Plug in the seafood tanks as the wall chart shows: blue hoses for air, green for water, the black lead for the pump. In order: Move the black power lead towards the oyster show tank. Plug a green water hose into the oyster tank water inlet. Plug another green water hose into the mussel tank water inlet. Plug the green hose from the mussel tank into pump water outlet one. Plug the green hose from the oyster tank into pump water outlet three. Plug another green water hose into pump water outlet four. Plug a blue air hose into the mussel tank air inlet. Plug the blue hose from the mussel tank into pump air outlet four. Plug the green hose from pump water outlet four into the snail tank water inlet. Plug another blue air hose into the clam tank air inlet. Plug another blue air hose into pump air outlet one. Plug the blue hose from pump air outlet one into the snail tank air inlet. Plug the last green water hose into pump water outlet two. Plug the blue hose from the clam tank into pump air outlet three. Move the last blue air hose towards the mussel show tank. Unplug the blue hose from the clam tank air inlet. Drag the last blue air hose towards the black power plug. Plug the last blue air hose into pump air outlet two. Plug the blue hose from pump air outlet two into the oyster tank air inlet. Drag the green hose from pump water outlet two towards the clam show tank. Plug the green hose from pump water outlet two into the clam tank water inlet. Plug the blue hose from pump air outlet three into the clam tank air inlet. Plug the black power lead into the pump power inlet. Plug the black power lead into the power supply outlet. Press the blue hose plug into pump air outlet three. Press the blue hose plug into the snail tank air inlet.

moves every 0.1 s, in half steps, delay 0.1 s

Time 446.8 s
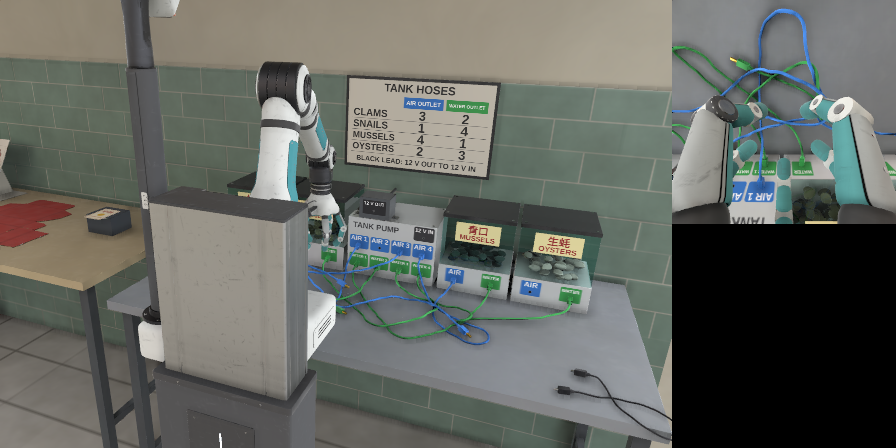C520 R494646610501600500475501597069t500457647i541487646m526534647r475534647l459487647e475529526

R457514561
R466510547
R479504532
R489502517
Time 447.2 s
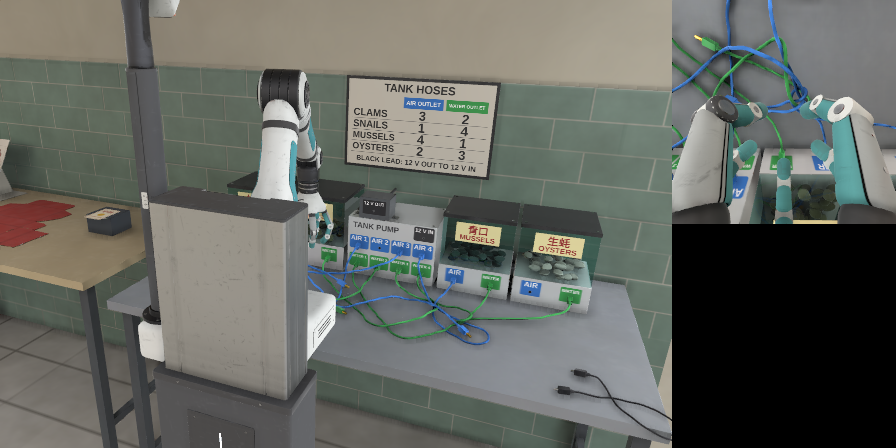C520 R484649625501600499474501597069t500457647i541487646m526534647r475534647l459487647e474533538

R496500505
hold
hold
R488500505503502500500t500503500i497501500m497497500r503496499l503501500
R469504516506504500500t500507500i494502500m495494500r505494499l507502500
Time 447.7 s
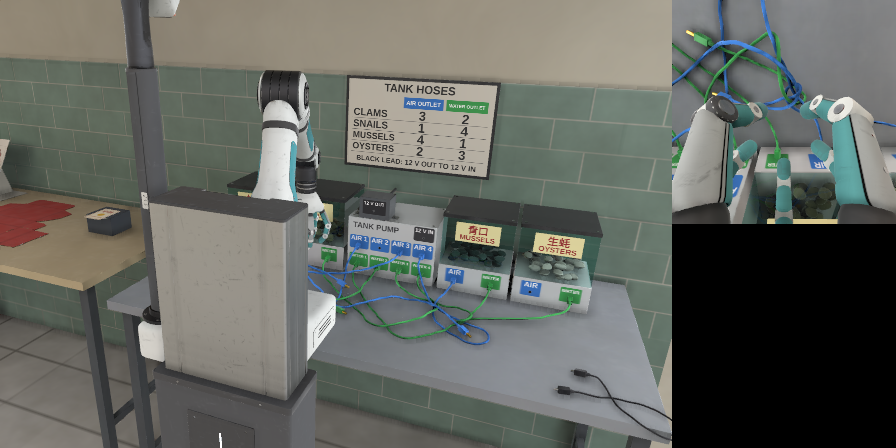C520 R483650626501600500474500597069t500457647i541487646m526534647r475534647l459487647e474534540

R442508529507508498500t500510500i491503500m494492500r506491500l510503500
R421512541510512498500t500511500i490504500m493491500r506491500l511504500
R406516549513514497500t500505500i494502500m496495500r503496500l505502500
R401518550515514497500t500505500i495502500m497496500r503497500l505502500
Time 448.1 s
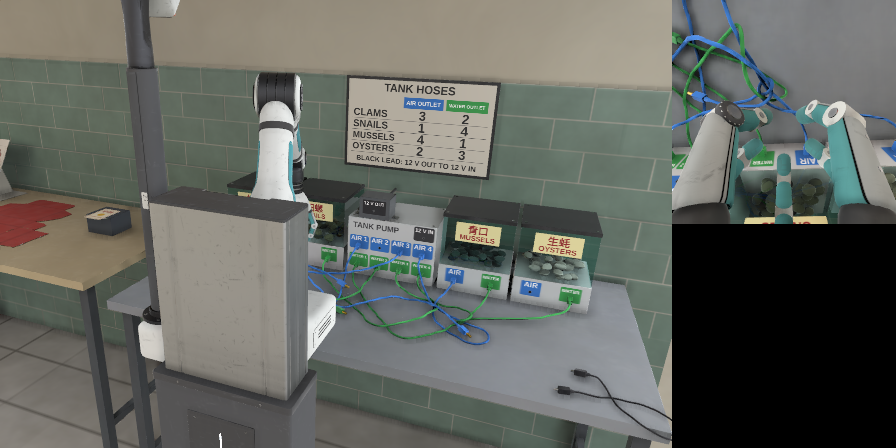C520 R471652633502600505480496598050t500467647i533489647m520527647r481526647l468489647e470535543

R401518553515514497500t500502499i498501499m498497499r502497499l503501499
R405516554514514499500t500507498i491503497m494491496r507491496l511503496
R414520556514512499500t500501500i498500500m500499500r500499500l501500500
R424522559514512499500t500504499i494502498m496494498r504495498l506502498
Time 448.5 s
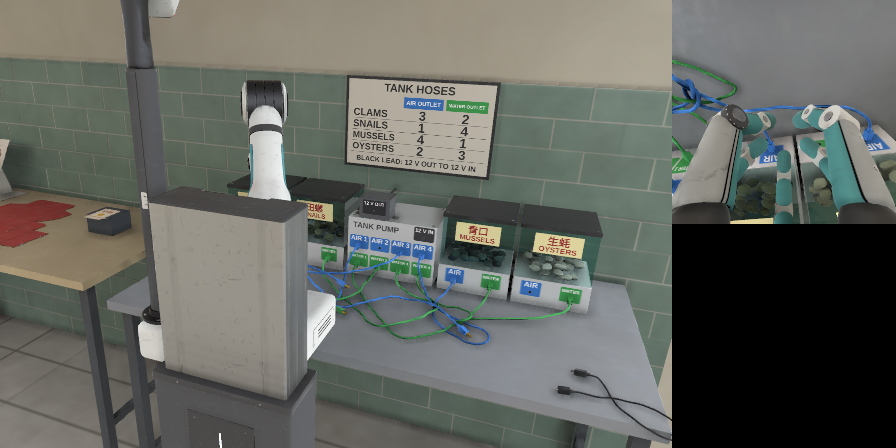C520 R449656646506599514491486599037t500472646i527492646m515521646r485521646l474492646e461541551

R433524561513512500500t500498501i502499502m502504502r497504502l496499502
R439524564513512500500m502503501
R442524563513510500500
R443524562513510500500
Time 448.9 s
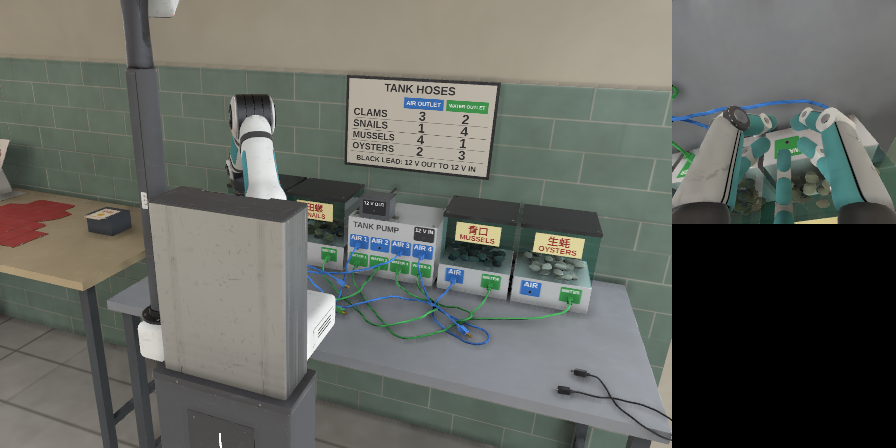C520 R434662660509597522500477597036t500473646i525492646m515521646r485521646l475492646e453550561

R446524559510508501500
R451522553507506501500
R465514539504504501500
R478508523504502501500
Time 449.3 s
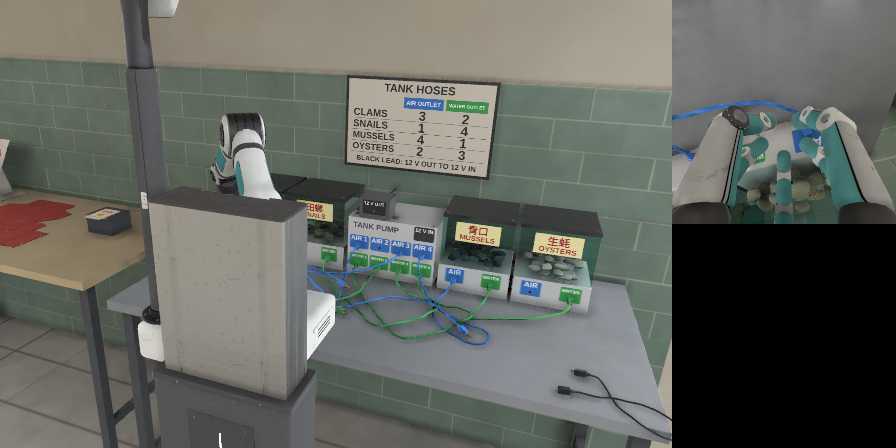C520 R422668674511595528506471596040t500472646i526491647m516522647r483523647l473491647e446562570

R489502509
hold
R501496498
hold
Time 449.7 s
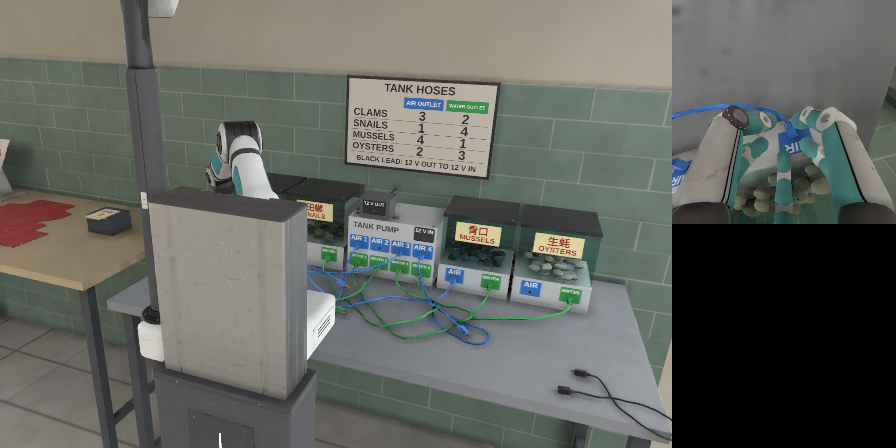C520 R418669677511595529507470595040t500472646i526491647m516522647r483523647l473491647e444566572

R501498498t500499500i501500500m501501500l499500500
R503506503504500498500
R505516507508500496500t500499500
R505528509512502495500
R507534511515502494500
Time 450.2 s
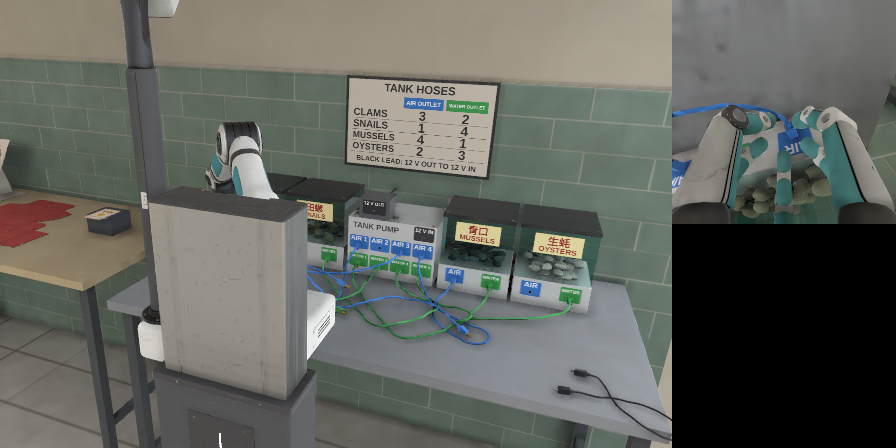C520 R419671678512594532506467594041t500471646i527491647m517523647r483523647l473491647e444567572

R506530508514500496500
R505522507510498498500
R505518507504500498500r498505501
R506514505
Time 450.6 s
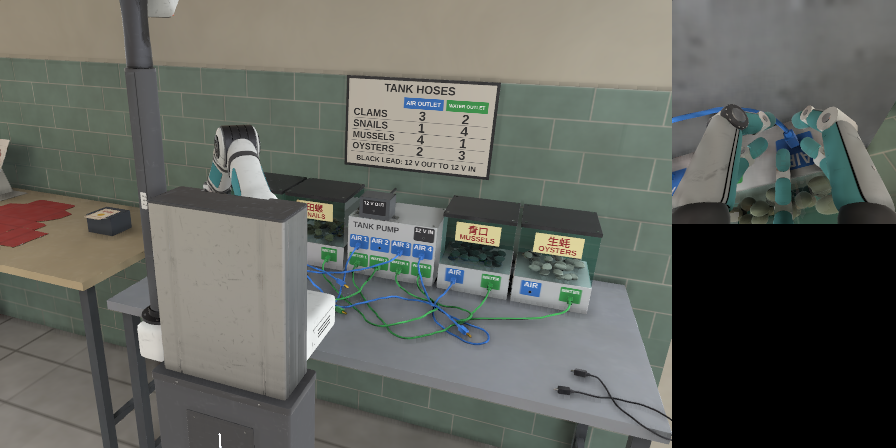C520 R419677680515590540505458591039t500471646i527491647m517523647r485519645l473491647e442569573

Rt500501501i498501500m499499500r500504502l502501500
Rt500504501i494502500m497496500r502500502l506502500
Rt500507501i491503500m495493500r504497502l509503500
Rt500510500i489503500m493491500r505495501l510503500
